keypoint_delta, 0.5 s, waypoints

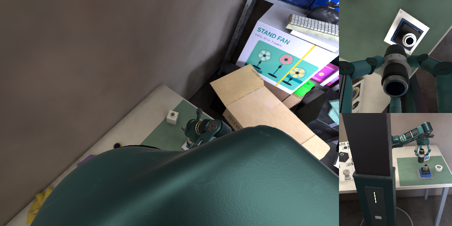R 114 725 237, 0 100 0, 75 0 -66, 44, tips 0 -31 152, 26 15 152, -26 15 152. Base. Camera 915, 0 89 46, 100 0 0

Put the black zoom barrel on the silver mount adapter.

R535507514513501492486501507t500516494i480489491m520489491
